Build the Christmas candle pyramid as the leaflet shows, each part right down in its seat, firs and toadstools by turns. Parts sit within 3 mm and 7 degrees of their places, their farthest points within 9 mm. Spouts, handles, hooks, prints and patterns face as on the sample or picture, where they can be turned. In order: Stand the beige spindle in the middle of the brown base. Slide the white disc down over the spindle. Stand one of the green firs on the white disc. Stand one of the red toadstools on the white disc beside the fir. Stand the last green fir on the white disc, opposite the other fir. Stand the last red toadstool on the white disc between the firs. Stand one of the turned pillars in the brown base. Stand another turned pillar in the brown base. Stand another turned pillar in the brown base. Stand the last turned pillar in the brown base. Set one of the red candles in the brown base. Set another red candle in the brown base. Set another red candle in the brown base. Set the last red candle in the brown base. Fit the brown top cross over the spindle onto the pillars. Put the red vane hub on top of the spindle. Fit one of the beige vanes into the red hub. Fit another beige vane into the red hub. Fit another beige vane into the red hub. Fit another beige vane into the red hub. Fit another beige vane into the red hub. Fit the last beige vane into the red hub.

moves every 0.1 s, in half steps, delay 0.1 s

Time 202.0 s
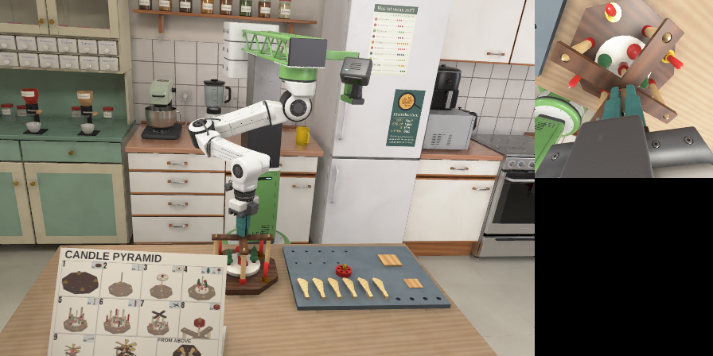C521 R495668552500600500437500423009e451604626

R500498500500512500500
R500500500500516500500
R500500500500516500500
R498498501500514500500
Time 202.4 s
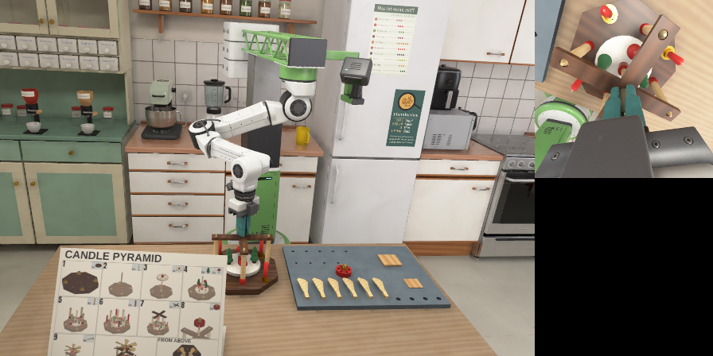C521 R495668552500600500429500430009e452605626

R498498501500508500500
hold
hold
R500500500500500500517
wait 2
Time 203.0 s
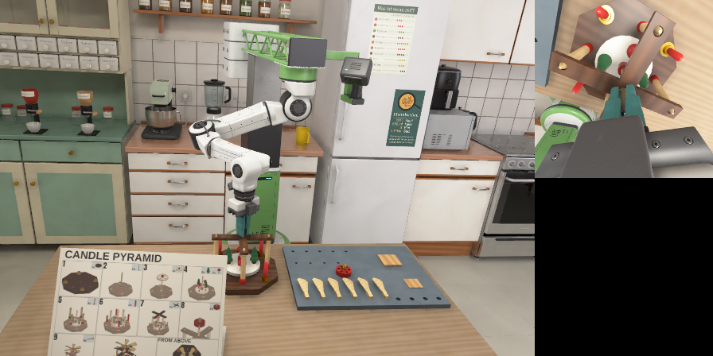C521 R495668552500600500427500432009e452605626

hold
hold
hold
R500492500
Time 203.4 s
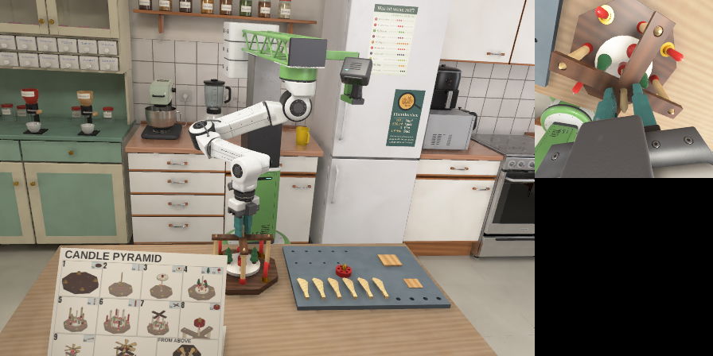C521 R495668552500600500427500432026e452605626

R500478500
R503456501e493474495
R504430500e489458493
R512426497500502500540e491456484
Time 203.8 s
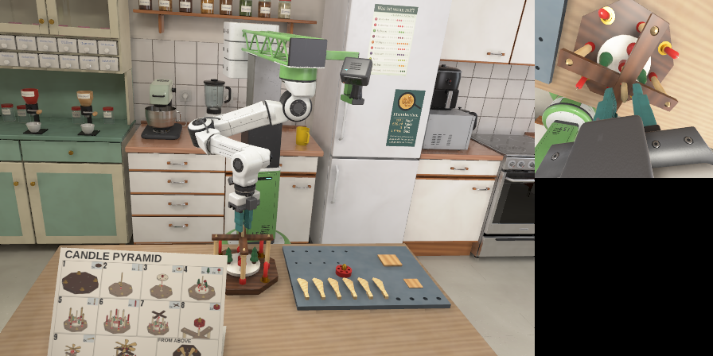C521 R496662552500600500427500432026e451603626

R531440494500504500540
R557470490500506500540
R581502485500510500540
R597526483500512500540
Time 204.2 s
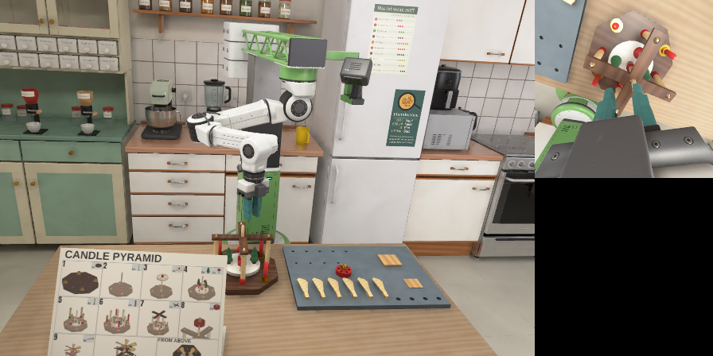C521 R507652550500600500423500436032e452598617

R604536488500512500536
R606536491500512500500
R608536495500512500500e550538431
R608538499500512500500e556536433
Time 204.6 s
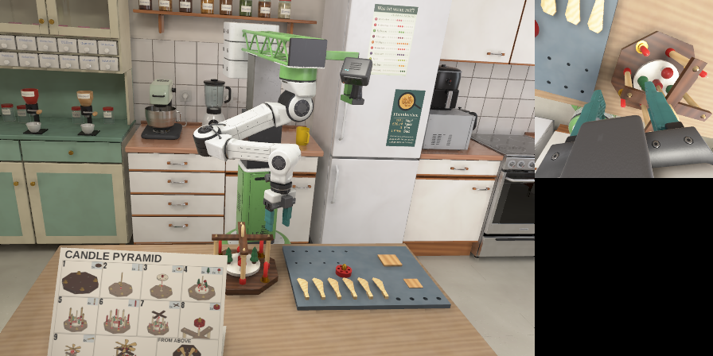C521 R529660548499600500418500443068e462606601

R607538505500512500500e559538438
R605536506499512498500e565542444
R606536508499512498500e568540446
R607534512500512500500
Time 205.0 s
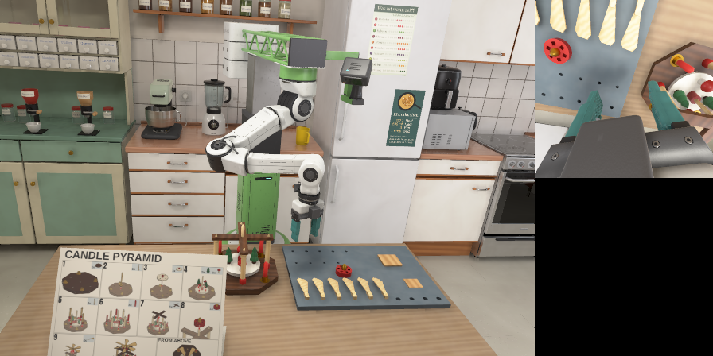C521 R552668549500600500413500451068e476614588

R607534516500512500500
R605536517499512498500
R604540520499512498500
R589550518500510500500
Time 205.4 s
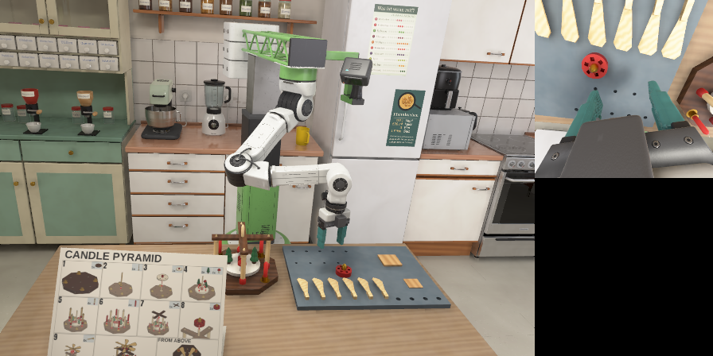C521 R572675552500600500409500458068e489621581

R565564513500506500500e557532490
R539562507499504498500
R516548504
R505528501
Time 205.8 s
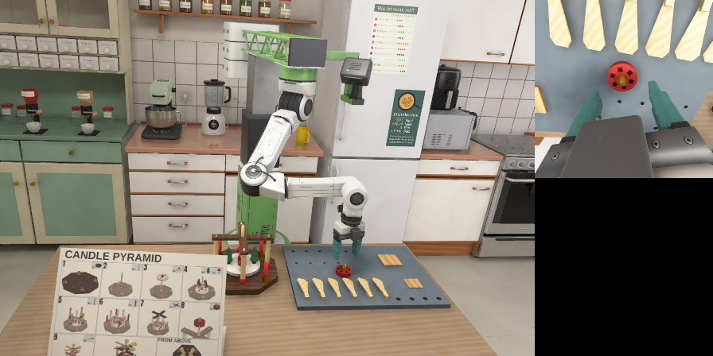C521 R585688555500600500407500462068e503629579

R500512500
hold
hold
hold
R500504500
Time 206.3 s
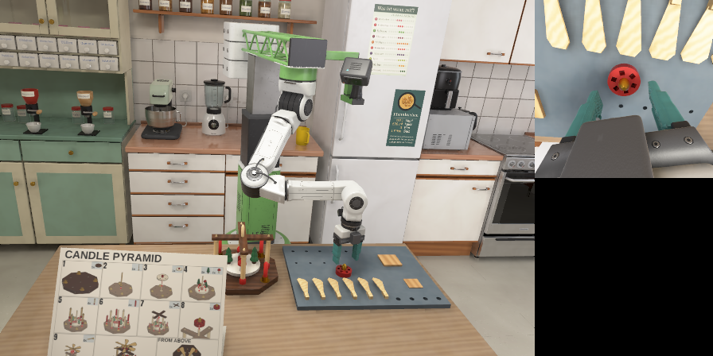C521 R585690555500600500407500462068e503630579

R500512500
R500526500
R498536501
R498542501
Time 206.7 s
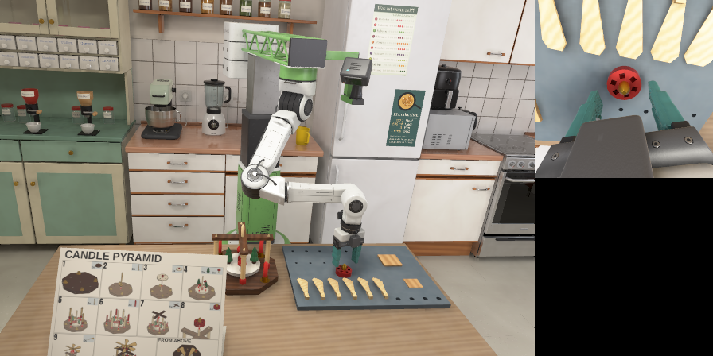C521 R585694555500600500407500462068e503631580

R501540502
R501532502e506506503
R500520500
hold
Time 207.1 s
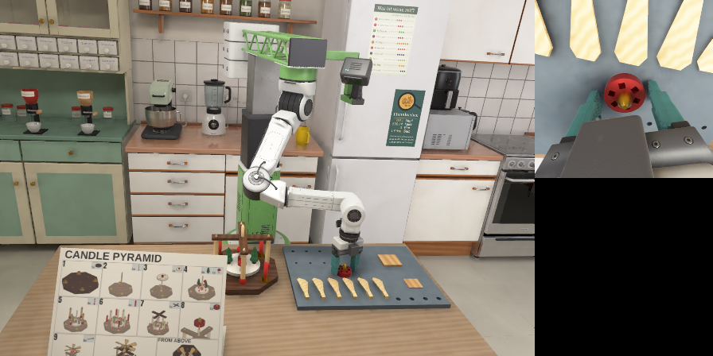C521 R585702555500600500407500462068e504634582

hold
hold
R500500500500500500460
R500500500500500500460
R500500500500500500460
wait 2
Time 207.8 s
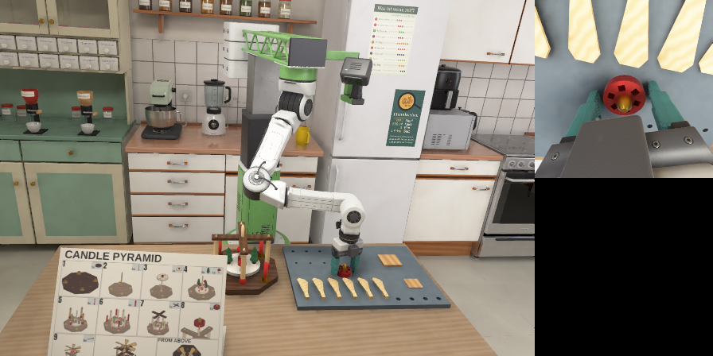C521 R585702555500600500407500462068e504634582

R500498500500500500460
R500498500500500500460
R500498500500500500490
R500494500500500500490
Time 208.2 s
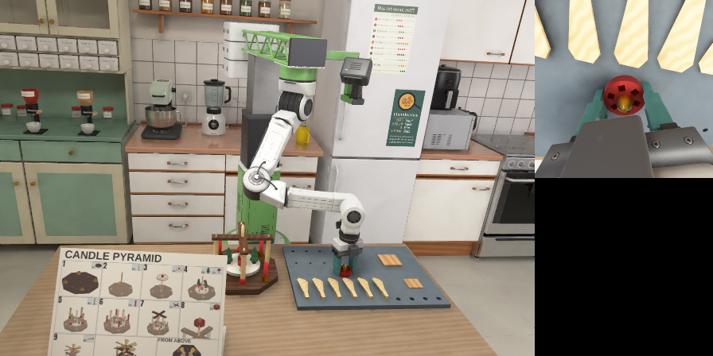C521 R585702555500600500407500462051e504634582

R498482501500500500490
R493460500
R485436497
R466422494500498500500
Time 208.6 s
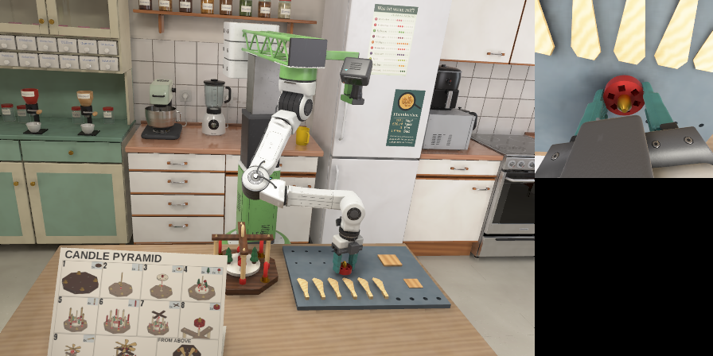C521 R584696554500600500407500462051e502632581

R441424490500496500500e445458497
R420434486501494502500
R409448486501492502500
R403456485500492500500
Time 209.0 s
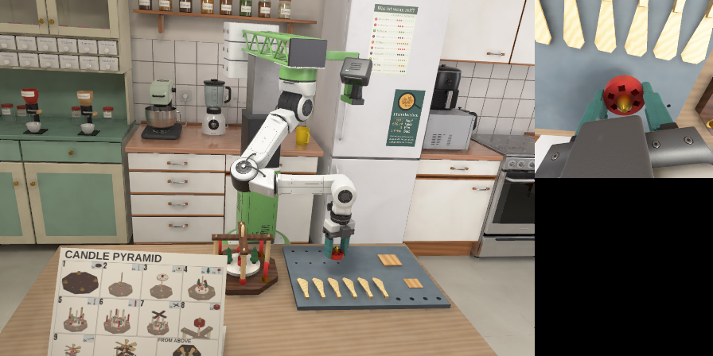C521 R571681552500600500409500459051e488623583

R401458486500492500500
R401458488501492502500e428454540
R401458488501492502500e430452543
R400458491500492500500e435452547
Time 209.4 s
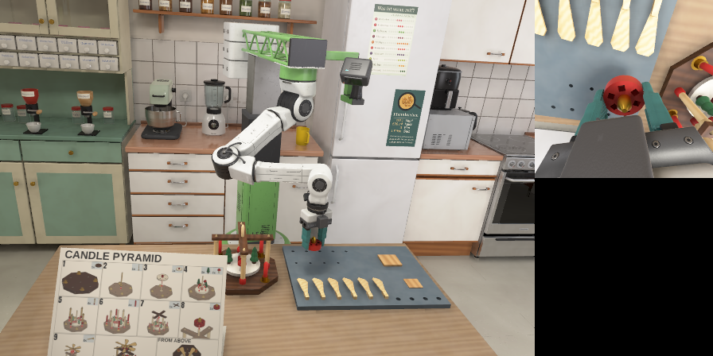C521 R552673550500600500411500454051e476616590

R401458493500492500500
R401456497500492500500
R401456500500494500500
R402456502501494502500
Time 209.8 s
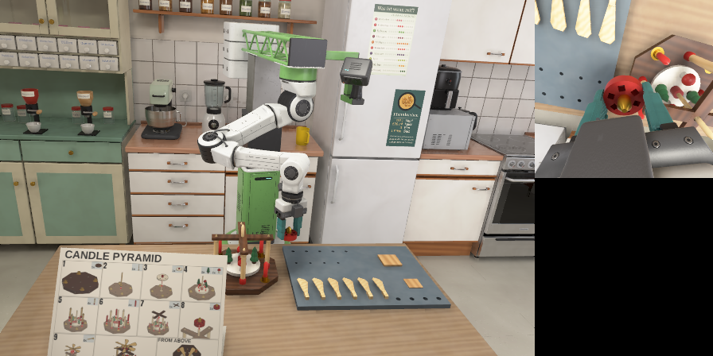C521 R528663548500600500414500448051e460605605

R402456506501492502500
R405456511500492500500e460452563
R409456514500494500500
R421470516500494500500
